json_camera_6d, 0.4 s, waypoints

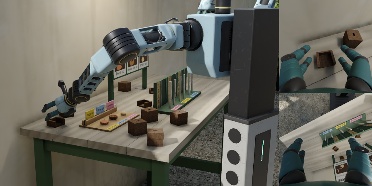R 336 -333 1919, 0 97 23, -75 15 -64, 112, tips 19 -66 131, 19 66 131, -19 66 131, -19 -66 131. L -340 78 1548, -58 39 72, 72 -16 67, 75, tips 19 45 131, 19 -46 131, -19 -45 131, -19 45 131. Base. Camera 498, 0 -97 -24
{"right": {"position": [0.336, -0.333, 1.919], "rotation": [0.657, 0.177, -0.733, -0.754, 0.153, -0.639], "gripper": 0.112, "thumb": [0.019, -0.066, 0.131], "index": [0.019, 0.066, 0.131], "middle": [-0.019, 0.066, 0.131], "ring": [-0.019, -0.066, 0.131]}, "left": {"position": [-0.340, 0.078, 1.548], "rotation": [-0.380, -0.906, 0.185, 0.721, -0.165, 0.673], "gripper": 0.075, "thumb": [0.019, 0.045, 0.131], "index": [0.019, -0.046, 0.131], "middle": [-0.019, -0.045, 0.131], "ring": [-0.019, 0.045, 0.131]}, "base": [0.000, 0.000, 0.000]}

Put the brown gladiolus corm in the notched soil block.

{"right": {"position": [0.336, -0.333, 1.919], "rotation": [0.657, 0.179, -0.732, -0.754, 0.153, -0.639], "gripper": 0.112, "thumb": [0.019, -0.066, 0.131], "index": [0.019, 0.066, 0.131], "middle": [-0.019, 0.066, 0.131], "ring": [-0.019, -0.066, 0.131]}, "left": {"position": [-0.336, 0.065, 1.540], "rotation": [-0.460, -0.851, 0.252, 0.711, -0.183, 0.679], "gripper": 0.069, "thumb": [0.019, 0.043, 0.131], "index": [0.019, -0.043, 0.131], "middle": [-0.019, -0.043, 0.131], "ring": [-0.019, 0.042, 0.131]}, "base": [0.000, 0.000, 0.000]}
